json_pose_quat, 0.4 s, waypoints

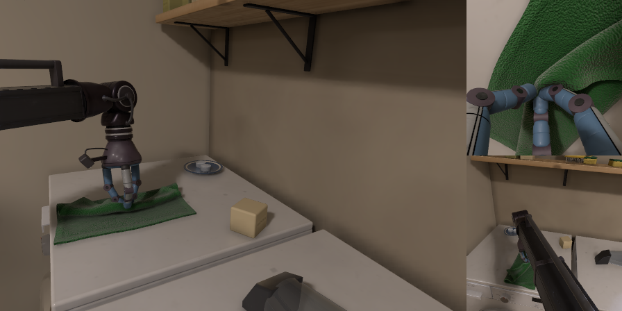R 445 -728 34, -16 1 -99, 99 -1 -16, 4, tips 0 -19 143, 5 -3 146, -4 -3 146. Camera -232 -607 362, 81 -50 -30, -51 -86 4
{"arm": {"position": [0.445, -0.728, 0.034], "rotation": [0.060, -0.707, -0.702, 0.056], "gripper": 0.004, "thumb": [0.000, -0.019, 0.143], "index": [0.005, -0.003, 0.146], "middle": [-0.004, -0.003, 0.146]}}

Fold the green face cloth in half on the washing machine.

{"arm": {"position": [0.421, -0.728, 0.034], "rotation": [0.064, -0.707, -0.702, 0.061], "gripper": 0.040, "thumb": [0.000, 0.004, 0.129], "index": [-0.033, -0.019, 0.106], "middle": [0.035, -0.020, 0.105]}}
